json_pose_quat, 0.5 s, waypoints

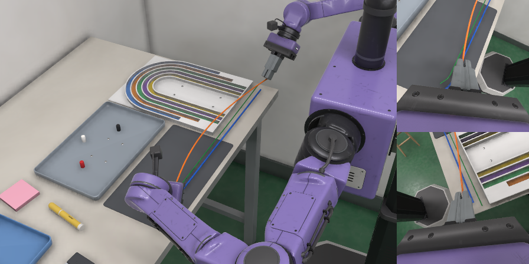R 365 -270 867, 20 68 -70, 96 -28 0, 2. L 414 266 866, 15 -70 -70, -98 -21 0, 3. Base. Camera -55 992 1816, 35 -66 -67, -90 -44 -4
{"right": {"position": [0.365, -0.270, 0.867], "rotation": [0.231, -0.740, -0.552, -0.307], "gripper": 0.002}, "left": {"position": [0.414, 0.266, 0.866], "rotation": [0.245, 0.717, -0.580, 0.299], "gripper": 0.003}, "base": [0.000, 0.000, 0.000]}

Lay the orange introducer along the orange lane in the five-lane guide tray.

{"right": {"position": [0.399, -0.287, 0.878], "rotation": [0.167, -0.836, -0.390, -0.349], "gripper": 0.003}, "left": {"position": [0.490, 0.199, 0.877], "rotation": [0.186, 0.811, -0.439, 0.338], "gripper": 0.004}}
